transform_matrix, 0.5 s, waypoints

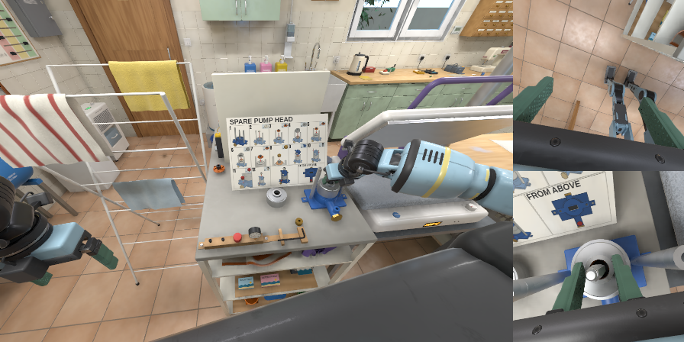R 490 -407 105, 47 -8 -88, -14 -99 1, 35. L 321 296 180, 0 0 -100, 0 -100 0, 110. Base. Head -14 41. Camera 101 -21 565, 73 -19 -66, -25 -97 0
right matrix: 0.869 -0.144 0.473 0.490 -0.122 -0.990 -0.077 -0.407 0.479 0.009 -0.878 0.105; gripper: 0.035
left matrix: 1.000 0.000 0.000 0.321 0.000 -1.000 0.000 0.296 0.000 0.000 -1.000 0.180; gripper: 0.110
base: 0.000 0.000 0.000
head: -0.249 0.719

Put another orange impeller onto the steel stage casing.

right matrix: 0.869 -0.144 0.473 0.488 -0.121 -0.990 -0.078 -0.406 0.479 0.011 -0.878 0.107; gripper: 0.050
left matrix: 1.000 0.000 0.000 0.321 0.000 -1.000 0.001 0.296 0.000 -0.001 -1.000 0.180
